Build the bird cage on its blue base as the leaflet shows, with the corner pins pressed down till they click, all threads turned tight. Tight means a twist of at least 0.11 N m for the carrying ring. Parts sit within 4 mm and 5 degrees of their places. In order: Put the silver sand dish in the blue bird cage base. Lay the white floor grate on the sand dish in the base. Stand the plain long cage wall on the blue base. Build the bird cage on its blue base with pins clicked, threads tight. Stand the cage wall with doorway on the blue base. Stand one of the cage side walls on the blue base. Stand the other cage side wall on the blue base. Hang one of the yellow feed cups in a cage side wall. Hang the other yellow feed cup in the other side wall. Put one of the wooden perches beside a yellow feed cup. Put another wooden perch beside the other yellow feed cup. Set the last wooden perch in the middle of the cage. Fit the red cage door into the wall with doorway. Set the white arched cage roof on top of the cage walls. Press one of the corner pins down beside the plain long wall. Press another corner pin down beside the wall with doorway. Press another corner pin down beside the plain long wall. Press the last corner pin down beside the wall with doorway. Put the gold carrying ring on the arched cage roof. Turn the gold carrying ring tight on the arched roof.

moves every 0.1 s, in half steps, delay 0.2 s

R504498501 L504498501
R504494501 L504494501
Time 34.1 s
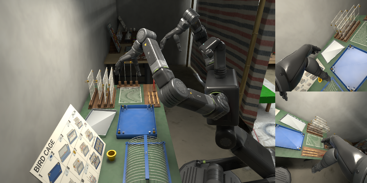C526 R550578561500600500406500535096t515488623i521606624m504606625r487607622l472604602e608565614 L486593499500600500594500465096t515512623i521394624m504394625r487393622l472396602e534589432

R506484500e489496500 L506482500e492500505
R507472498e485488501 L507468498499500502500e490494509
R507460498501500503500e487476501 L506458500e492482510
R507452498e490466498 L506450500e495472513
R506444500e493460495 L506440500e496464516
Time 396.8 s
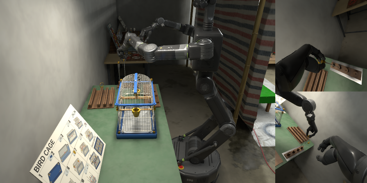C526 R511592697469594484416465458017t515531624i524563625m507563625r490541565l479539560e617578734 L467617656499600500572501430007t514467624i525445626m506445625r490459557l479460552e520581569

L503390497m500505498r500499499l500499499e509404514
L503388497e518400515
L503386497e526404523
L503384497e532418534
L502386494e536434546
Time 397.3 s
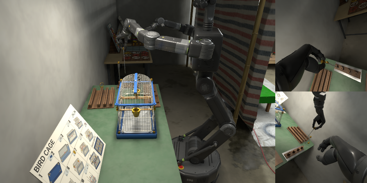C526 R511592697469594484416465458017t515531624i524563625m507563625r490541565l479539560e617577734 L468591656499600500572501430007t514467624i525445626m506445625r490458556l478458551e522558571

L503410497
L503450497
Lt504486496i496511496r500499500
hold
hold
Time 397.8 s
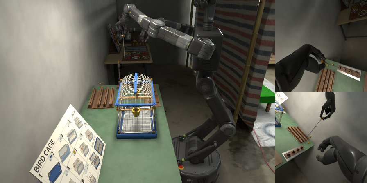C526 R511592697469594484416465458017t515531624i524563625m507563625r490541565l479539560e617577734 L468571656499600500572501430007t514467624i525445626m506445625r490458556l478458551e528548578

hold
hold
hold
Li498512495m500504498 B500503505
B500511518
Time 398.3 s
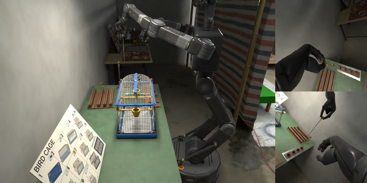C526 R511592697469594484416465458017t515531624i524563625m507563625r490541565l479539560e617577734 L468571656499600500572501430007t515467624i523445626m506445625r490457556l478458551e528549578

B500522536
B499531551
L497498480503500499500t503484495i497512495 B498536558
B498535556
B499529547
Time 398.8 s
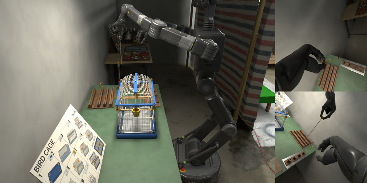C526 R497592674471594480422465449017t515531624i524563625m507563625r490541565l479539560e595577721 L459572628499600500580501439007t515467624i524445626m506445625r490457556l478458551e529549552

Lt503483495i497513495 B500519531
B500507512
hold
hold
hold
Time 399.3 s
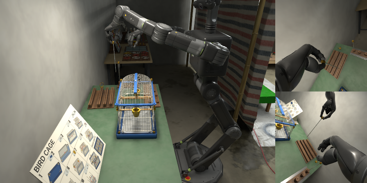C526 R488592648474594478428466439017t515531624i524563625m507563625r490541565l479539560e583577710 L455571597499600501586501449007t515467624i524445626m506445625r490457556l478458551e533549538

hold
hold
hold
hold
hold
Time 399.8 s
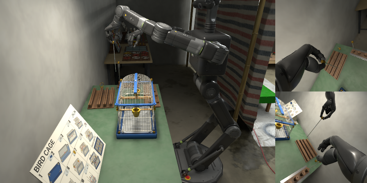C526 R487592648474594478428465439017t515531624i524563625m507563625r490541565l479539560e582577710 L455572598499600501586501449007t515467624i524445626m506445625r490457556l478458551e532549537

hold
hold
L505494448502498501500
L509494400e486498385
L510492369504498500500e491500362
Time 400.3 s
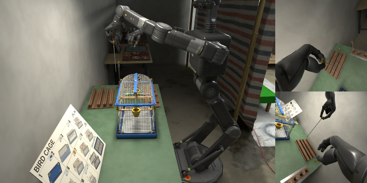C526 R487592650474594477428465440017t515531624i524563625m507563625r490541565l479539560e582577710 L455571599499600500586501449007t515467624i524445626m506445625r490457556l478458551e532549534

L511494371504498500500i497514494m500504499e502504379
L512492376e510508392
L512492380503498499500e515510401
L511492382503498499500e521510407
L511494378503496499500
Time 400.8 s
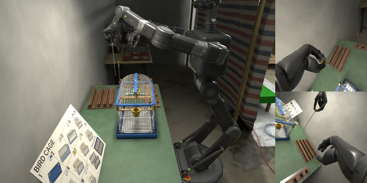C526 R487592649474594478428465439017t515531624i524563625m507563625r490541565l479539560e582577710 L456570572499600503587502451007t514467624i525446626m507444625r490457556l478458551e532549508

L510494375503496499500
L510492375t505484495
L511492378503498499500
L510492380504498500500e533512436
L511492378e536508441
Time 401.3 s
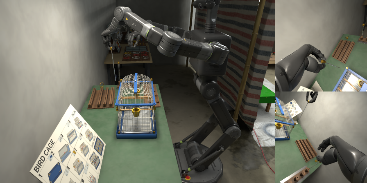C526 R487592649474594477428465440017t515531624i524563625m507563625r490541565l479539560e582577710 L458569540499600505588503453006t514467624i526446626m507444626r490457556l478458551e539554482

L511492378503498499500e532506450
L511492378503498499500e530508456
L508492379503496499500
L509492377
L509494377502498501500t506484495
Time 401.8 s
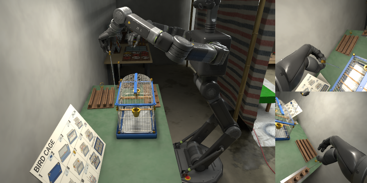C526 R487592649474594477428465440017t515531624i524563625m507563625r490541565l479539560e582577710 L460568510499600508589504455006t514467624i526446626m507444626r490457556l478458551e547556470

L511494378504498501500
L511496384
L509514405503498499500
L507532432
L504530463500498500500
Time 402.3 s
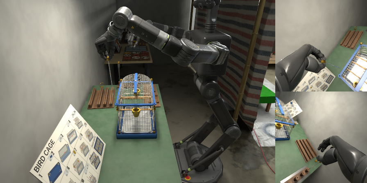C526 R487592649474594477428465440017t515531624i524563625m507563625r490541565l479539560e582577710 L462567481499599511590506457007t515467624i526446626m507445625r490457556l478458551e551557465

hold
L503498499
hold
hold
hold
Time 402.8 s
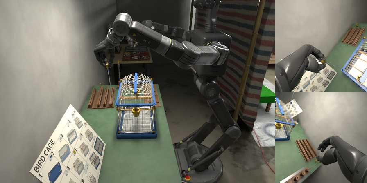C526 R487592649474594477428465440017t515531624i524563625m507563625r490541565l479539560e582577710 L462572474499599511590506458007t515467624i526446626m507445625r490457556l478458551e552559463

hold
hold
hold
L503498503
hold
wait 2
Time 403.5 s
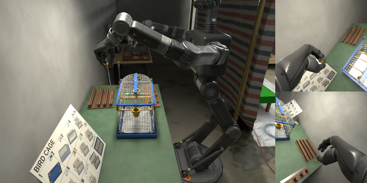C526 R487592649474594477428465440017t515531624i524563625m507563625r490541565l479539560e582577710 L462572474499599511591505458007t515467624i526446626m507445625r490457556l478458551e552559463

L512500502498500499500e507494492
L521500506497500497500
L521500506
L513498505498500499500
L506506500
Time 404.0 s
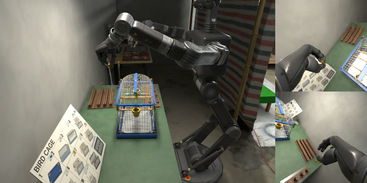C526 R487592649474594477428465440017t515531624i524563625m507563625r490541565l479539560e582577710 L465572475500600509591504458007t515467624i526446626m507445625r490457556l478458551e554559461

L504512501t506484494i495514494
L503516503
L503514503
hold
L504502500
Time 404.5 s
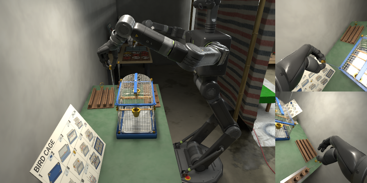C526 R487592649474594477428465440017t515531624i524563625m507563625r490541565l479539560e582577710 L465575476501600509591503458007t516467624i525446626m507445625r490457556l478458551e556561459

hold
hold
hold
L502508501
L504518501
L504524501
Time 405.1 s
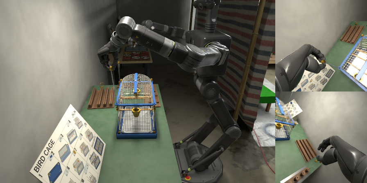C526 R487592649474594477428465440017t515531624i524563625m507563625r490541565l479539560e582577710 L466576476500600509591503458007t516467624i525446626m507445625r490457556l478458551e556562459

L505522504t504484495m500502499
L506514513496502500500
L509504521490502503500
L509498527486500503500
L510498525485500505500
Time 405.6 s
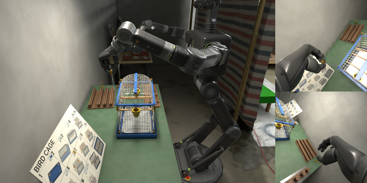C526 R487592649474594478428465440017t515531624i524563625m507563625r490541565l479539560e582577710 L466581477500600507590503457007t516467624i525446626m507445625r490457556l478458551e558565457

L506506517
L506516507
L503514499
hold
L502498501500500500500
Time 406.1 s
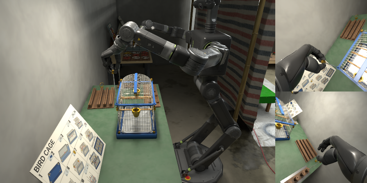C526 R487592649474594477428465440017t515531624i524563625m507563625r490541565l479539560e582577710 L467583481498600499590501457007t516468624i525446626m507445625r490457556l478458551e559566456

hold
hold
hold
hold
L509524499
